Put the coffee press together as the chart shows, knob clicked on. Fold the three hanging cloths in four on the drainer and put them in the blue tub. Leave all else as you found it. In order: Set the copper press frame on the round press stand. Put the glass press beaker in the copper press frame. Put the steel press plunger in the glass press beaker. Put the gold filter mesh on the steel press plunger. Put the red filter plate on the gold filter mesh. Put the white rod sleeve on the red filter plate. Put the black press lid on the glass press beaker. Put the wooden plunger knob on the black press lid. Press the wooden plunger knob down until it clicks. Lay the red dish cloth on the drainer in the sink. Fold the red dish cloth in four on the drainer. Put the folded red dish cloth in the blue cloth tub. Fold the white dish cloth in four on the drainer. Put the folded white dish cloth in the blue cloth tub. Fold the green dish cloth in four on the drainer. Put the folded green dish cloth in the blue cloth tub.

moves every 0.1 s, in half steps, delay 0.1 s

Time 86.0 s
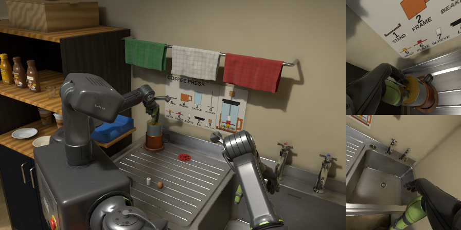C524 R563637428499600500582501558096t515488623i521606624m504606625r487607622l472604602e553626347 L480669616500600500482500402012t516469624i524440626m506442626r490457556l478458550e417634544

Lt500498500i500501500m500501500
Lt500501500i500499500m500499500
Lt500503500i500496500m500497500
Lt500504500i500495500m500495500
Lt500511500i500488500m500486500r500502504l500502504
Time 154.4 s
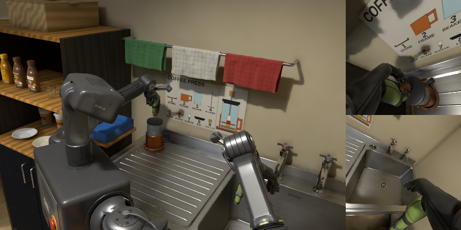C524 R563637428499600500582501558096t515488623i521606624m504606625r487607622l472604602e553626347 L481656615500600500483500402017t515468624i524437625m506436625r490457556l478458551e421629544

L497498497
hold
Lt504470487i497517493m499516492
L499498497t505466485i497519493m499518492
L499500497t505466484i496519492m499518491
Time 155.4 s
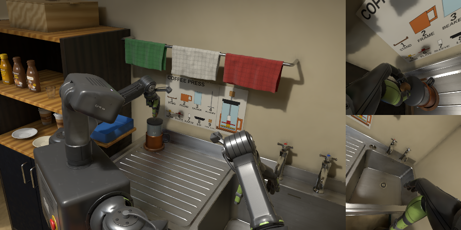C524 R563637428499600500582501558096t515488623i521606624m504606625r487607622l472604602e553626347 L481657616500600500483500402017t516469624i522437625m506437625r490457556l478458551e420630544

L499504497
hold
L499506497
Lt503464483m500517492
hold
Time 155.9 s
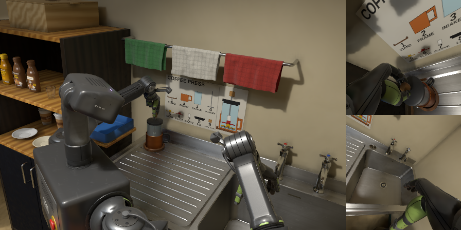C524 R563637428499600500582501558096t515488623i521606624m504606625r487607622l472604602e553626348 L481658615500600500483500402017t517469624i522437625m506437625r490457556l478458551e420630544

hold
L499508497
L499510497t502464483i499519493m499516492
L499512497
L499514497
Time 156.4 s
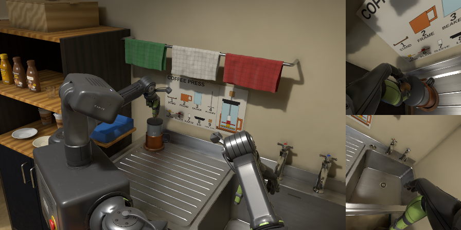C524 R563637428499600500582501558096t515488623i521606624m504606625r487607622l472604602e553626348 L481658615500600500483500401017t516469624i524437625m507436625r490457556l478458551e420630544

L498516499
L498518499
hold
hold
hold
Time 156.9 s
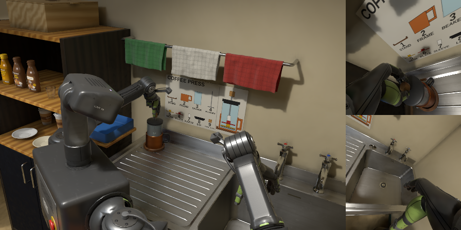C524 R563637428499600500582501558096t515488623i521606624m504606625r487607622l472604602e553626348 L481658615501600501483501401016t514468624i525438625m507435624r490457556l478458551e420631544

L498512499
L498508499
L496504499e496492500
L496500499t506465484m498519492e499490502
L496496499e503500499
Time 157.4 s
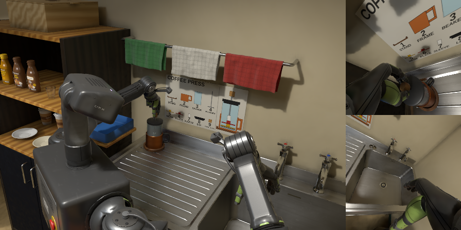C524 R563637428499600500582501558096t515488623i521606624m504606625r487607622l472604602e554626348 L481658615500600500483500401016t514468624i525438625m507435625r490457556l478458551e420629544

L496492499e506500500
L499488497e504494500
L499486497
hold
hold
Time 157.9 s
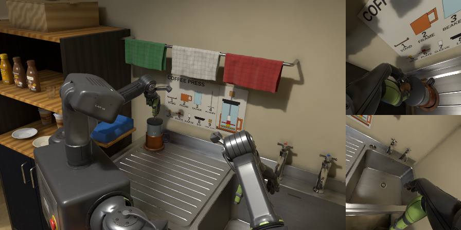C524 R563637428499600500582501558096t515488623i521606624m504606625r487607622l472604602e553626348 L481656616500600500483500401016t515468624i525438625m505436625r490457556l478458551e420629544

hold
hold
L500492496
L500488496
L499486497i495519492
L499488497
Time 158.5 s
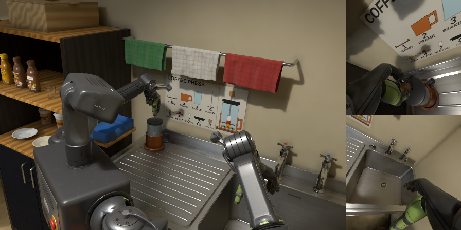C524 R563637428499600500582501558096t515488623i521606624m504606625r487607622l472604602e553626348 L481654615500600500483500401016t515468624i524438625m505436625r490457556l478458551e421628544

L499492497
hold
L499496497
hold
hold
L499502497
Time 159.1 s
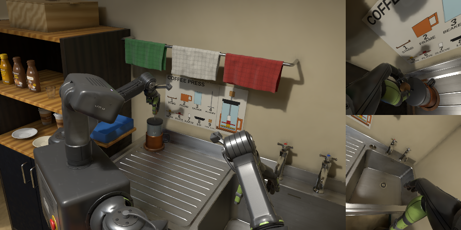C524 R563637428499600500582501558096t515488623i521606624m504606625r487607622l472604602e553626348 L481654616500600500483500401017t516469624i523437625m505437625r490457556l478458551e421627544

L499506497
L499506497
L499506497
L499506497
L497506497
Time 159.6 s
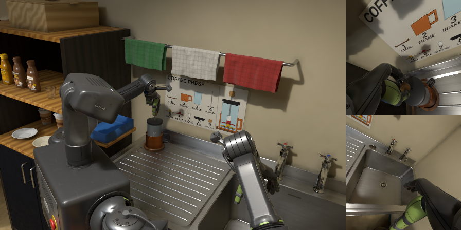C524 R563637428499600500582501558096t515488623i521606624m504606625r487607622l472604602e553626348 L481656616500600500483500402017t516469624i523437625m505437625r490457556l478458551e421629544

L498506495
L499506497
hold
hold
Lt503465483m501517492
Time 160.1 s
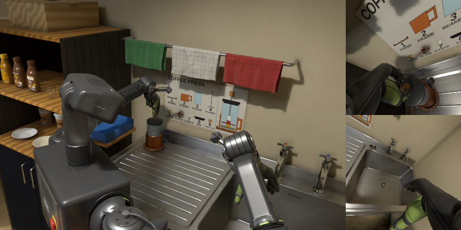C524 R563637428499600500582501558096t515488623i521606624m504606625r487607622l472604602e553626348 L481658616500600500483500402017t516469624i523437625m505437625r490457556l478458551e420629544

hold
hold
L499502497
L499506497i498519493m498516493
L497508497
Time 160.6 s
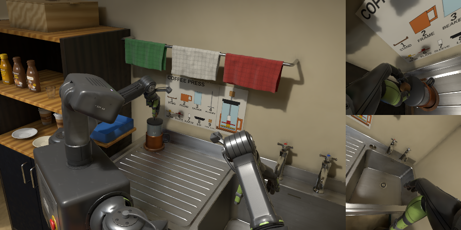C524 R563637428499600500582501558096t515488623i521606624m504606625r487607622l472604602e553626348 L481658616500600500483500401017t515469624i524438625m507436625r490457556l478458551e420629544

L497512497
L498516499t504465484m499517492
L498518499
L498522499
L497524501
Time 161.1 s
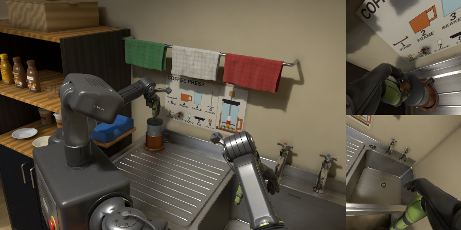C524 R563637427499600500582501558096t515488623i521606624m504606625r487607622l472604602e553626348 L481658615501600501483501402016t514468624i525438625m506436625r490457556l478458551e420630544

L496526500
L497526501
Lt507465484m500519492
hold
hold
